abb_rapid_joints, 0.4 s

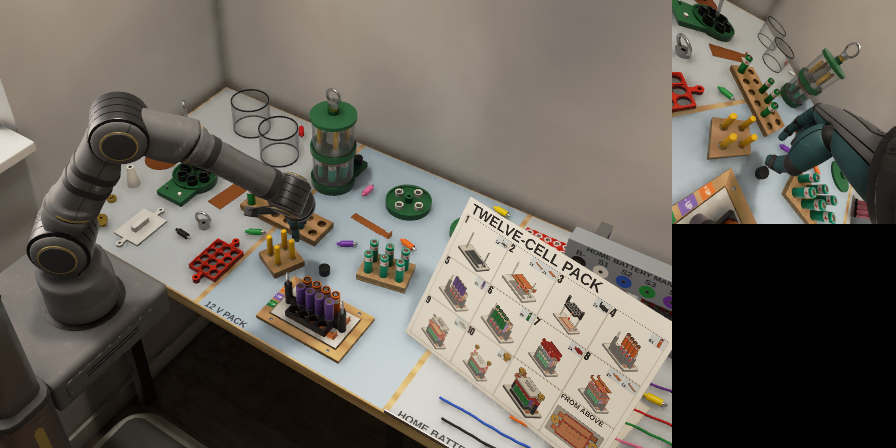R joints 53 24 8 108 47 44 -103, 421 -228 943, -1 0 -100, 92 39 -1, 15, tips 13 19 104, 13 59 105, 5 36 62. Torso joints 566. Base. Camera -459 -913 2029, 60 40 -69, 56 -83 0
MoveAbsJ [53.0,23.7,8.0,108.5,47.0,44.1,-102.6], vmax, fine, tool0;
g_MoveTo 15.4;
Set_thumb [12.6,19.4,104.0];
Set_index [12.7,58.7,105.1];
Set_middle [5.4,36.2,62.2];
Set_torso [566.1];
Set_base [0.0,0.0,0.0];

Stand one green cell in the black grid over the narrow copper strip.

MoveAbsJ [36.5,22.9,7.9,110.3,48.4,22.0,-75.4], vmax, fine, tool0;
g_MoveTo 15.5;
Set_thumb [12.8,19.2,104.1];
Set_index [12.6,58.7,105.1];
Set_middle [5.4,36.1,61.6];
